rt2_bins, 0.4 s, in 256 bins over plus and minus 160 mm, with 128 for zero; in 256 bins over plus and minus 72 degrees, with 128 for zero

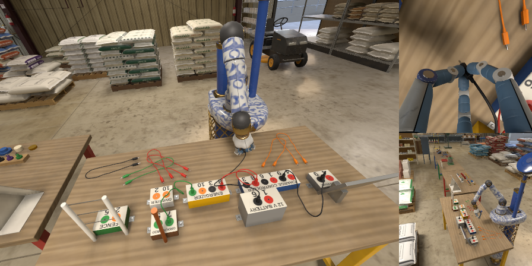R 369 -54 98, -29 23 -93, 96 7 -28, 8, tips 0 -10 144, 13 4 145, -12 3 145. Base. Camera 1001 -339 714, -80 9 -60, 15 99 -6

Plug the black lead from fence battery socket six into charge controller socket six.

0 192 147 148 123 74 147 255 128 128 128 128 128 128 129 128 128 128 128 128
